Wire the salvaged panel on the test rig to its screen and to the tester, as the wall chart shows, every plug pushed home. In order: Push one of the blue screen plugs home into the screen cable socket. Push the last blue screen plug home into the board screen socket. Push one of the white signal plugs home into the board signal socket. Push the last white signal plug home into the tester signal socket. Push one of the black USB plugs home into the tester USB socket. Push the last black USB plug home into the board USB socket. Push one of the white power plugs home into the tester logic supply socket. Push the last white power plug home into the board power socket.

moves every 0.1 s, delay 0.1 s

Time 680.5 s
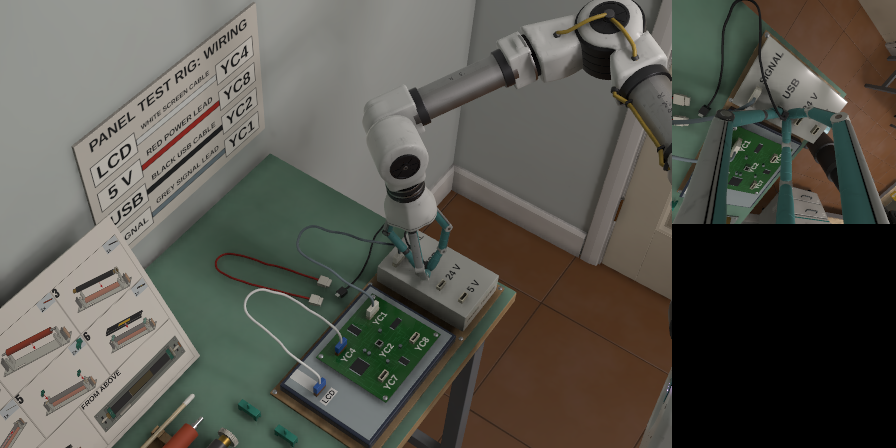C551 R533842499523597499581480445007t500489698i507506698m493507698e596743527

hold
hold
hold
hold
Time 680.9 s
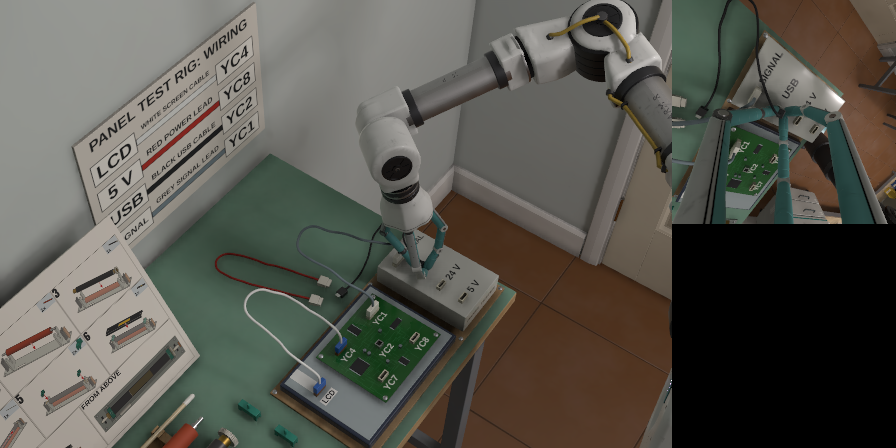C551 R533842499524597499581479446006t500485699i506502699m494502699e596743527

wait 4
R500499499
R499499500
R499499500502500503500e504497501
R500499500504500505500e507496502
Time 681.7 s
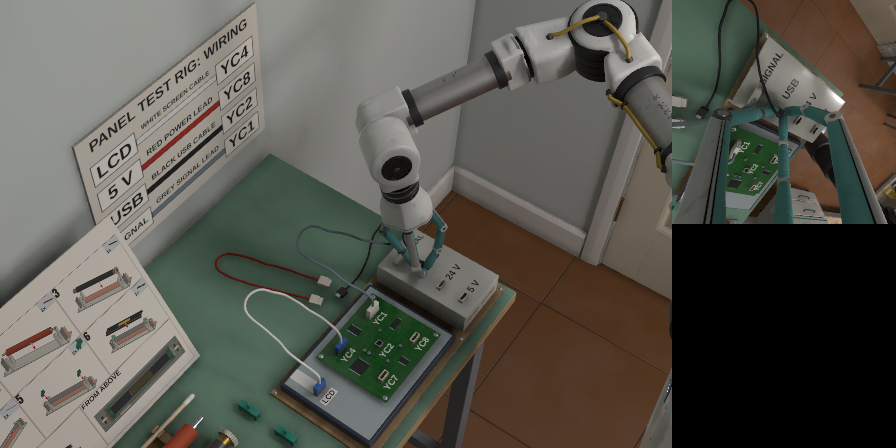C551 R533842499524597499581479446006t500485699i506501699m494502699e596743527

R502500498506500508500i499503500m501502501
R503501496508500511500i498505500m501503502
R504502495509500512500i497505500m501503502
R506502494509500512500i497497498m502495499
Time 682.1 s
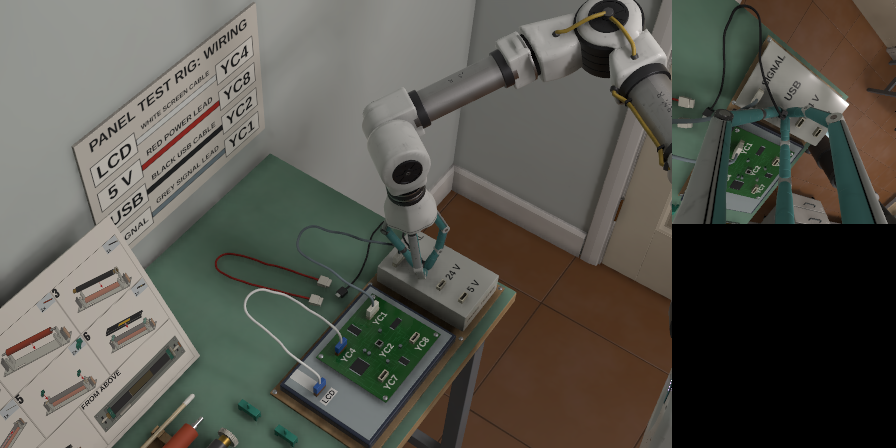C551 R533842499515599505583490445008t500492696i506510701m494510701e599741528

R505501495506500509500i497488497m503487496
Ri497481495m504480493
hold
Ri499492499m501491498
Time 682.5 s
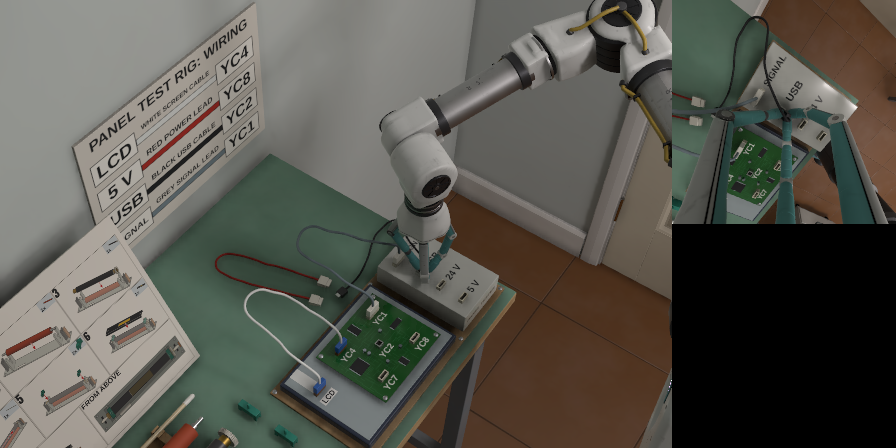C551 R533842499506599512583502444006t500491697i506507700m494507700e602740529

Ri498491499m502490498
Ri498489499m502488498
Ri497485498m503485497
Ri496483497m504482496
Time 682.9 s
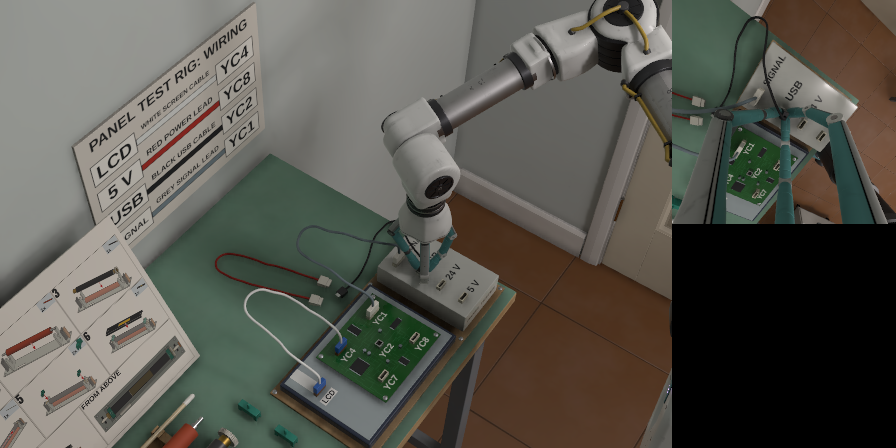C551 R533842499506599512583502444006t500489697i506506701m494506700e603740529

Ri496481495m505480495
hold
hold
hold
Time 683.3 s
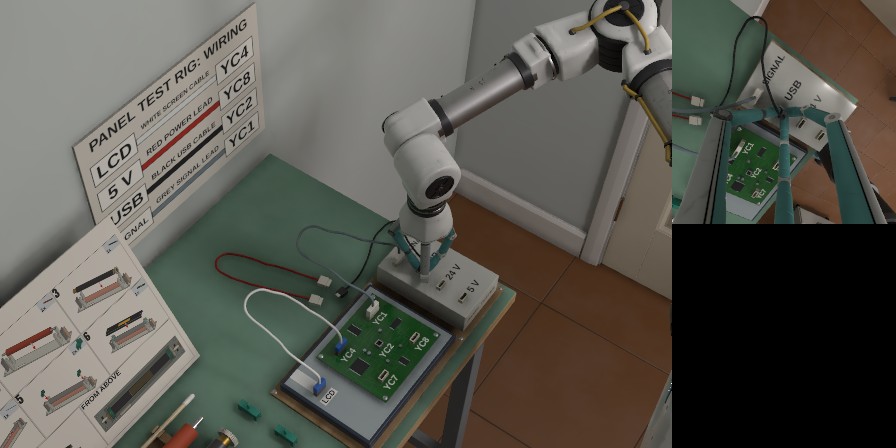C551 R533842498506599512583502444005t500487698i506504700m494504700e603740529

hold
hold
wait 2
R499501500500500499500
R498502500499500498500
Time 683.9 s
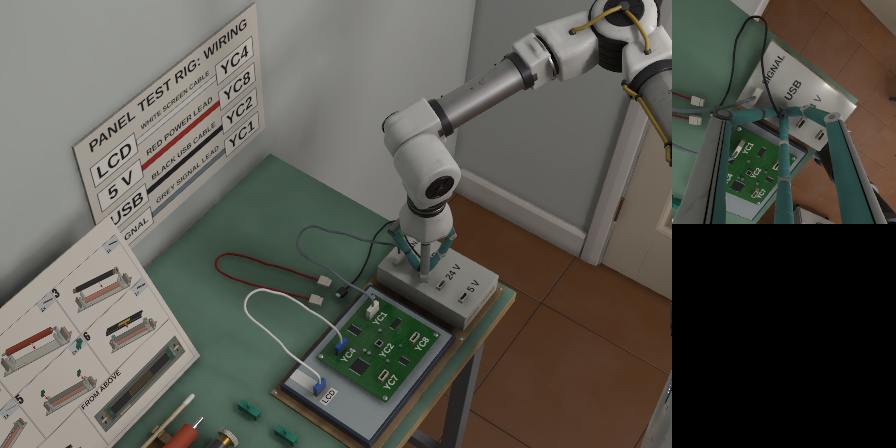C551 R533842498506599512583502444005t500487698i506503700m494503700e602740529

R498503501498500497500
R498504501
R498504501
R498505500
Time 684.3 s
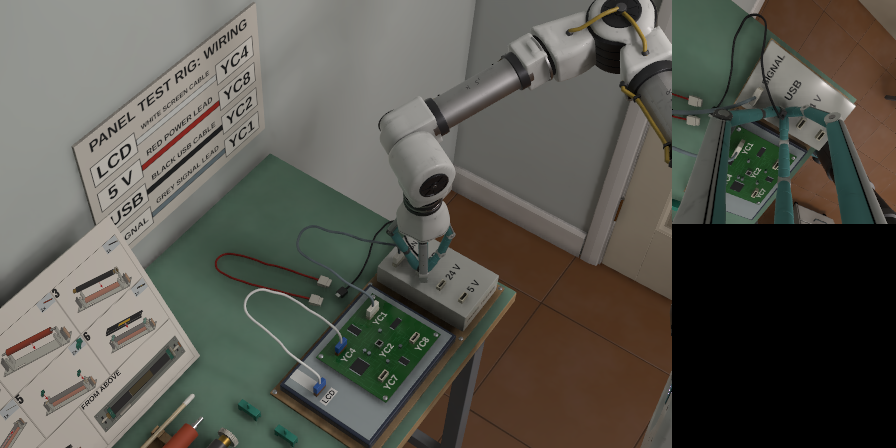C551 R533842499509599510583499444005t500487698i506503700m494504700e601740529

R499506500
R499507500
R499507500
R499507500
hold
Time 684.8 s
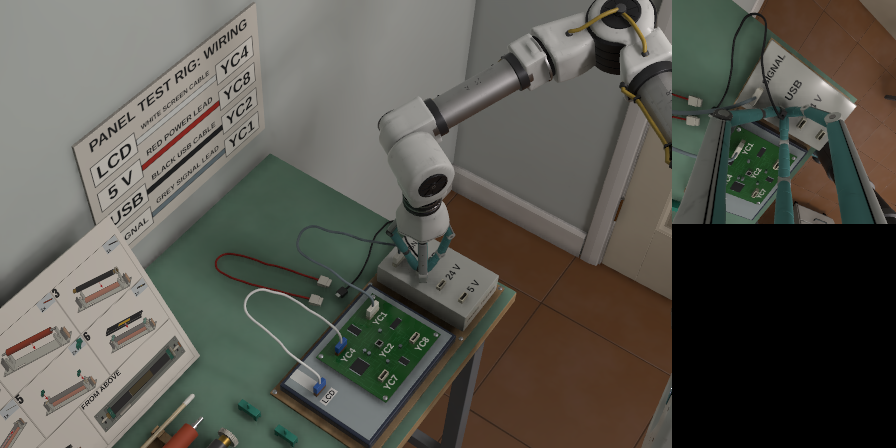C551 R533843498508599510583499444005t500487698i506504700m494504700e601741529

R499507500
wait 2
Ri499500499m500500499
Ri499499499m500499499
R500507500i498498498
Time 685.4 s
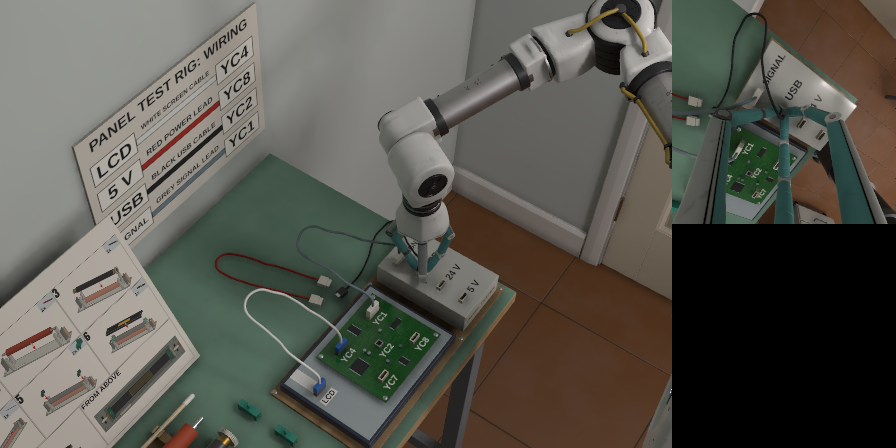C551 R533843499508599511583499444006t500489697i506506700m494506700e601741529

Ri498492498m500492499
Ri498486497m500486498
Ri497481496m500481497
R502503498500501499500i497477496m501477497
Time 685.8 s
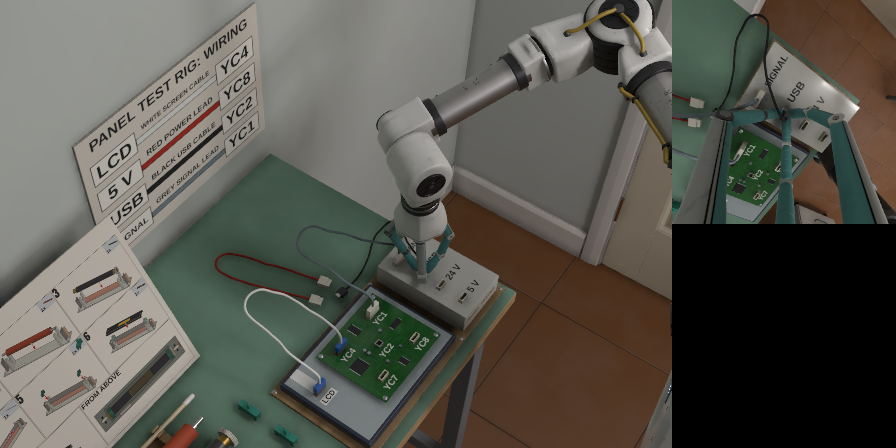C551 R532843499508599510583499444006t500491696i506508700m494508700e601741529

R501502498500503499500
R500502499500505499500i500497500m501498500
R499502500500506500500i499497499m501498498e500500500
Ri499496498m502496497
